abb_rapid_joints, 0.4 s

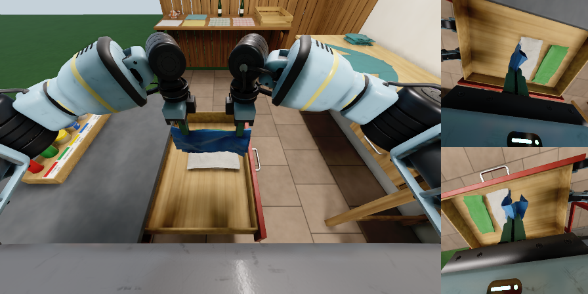R joints 114 19 -79 91 -93 101 161, 514 -59 964, -1 -1 -100, -100 0 1, 2. L joints 112 27 -76 95 87 -102 -23, 517 110 966, 0 0 -100, 100 0 0, 2. Torso joints 400. Base. Head 0 52. Camera 192 0 1297, 61 0 -79, 0 -100 0
T_ROB_R: MoveAbsJ [114.2,19.3,-78.8,91.0,-92.6,100.9,161.3], vmax, fine, tool0;
T_ROB_R: g_MoveTo 2.3;
T_ROB_L: MoveAbsJ [112.3,26.9,-75.8,95.3,86.7,-102.3,-22.7], vmax, fine, tool0;
T_ROB_L: g_MoveTo 2.2;
Set_torso [399.5];
Set_base [0.0,0.0,0.0];
Set_head [-0.1,52.0];

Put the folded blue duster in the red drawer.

T_ROB_R: MoveAbsJ [111.5,21.2,-79.7,98.8,-93.4,99.6,167.0], vmax, fine, tool0;
T_ROB_R: g_MoveTo 0.0;
T_ROB_L: MoveAbsJ [111.9,30.3,-79.8,103.5,87.9,-98.5,-17.5], vmax, fine, tool0;
T_ROB_L: g_MoveTo 0.0;
Set_torso [400.4];
Set_base [0.0,-0.1,0.0];
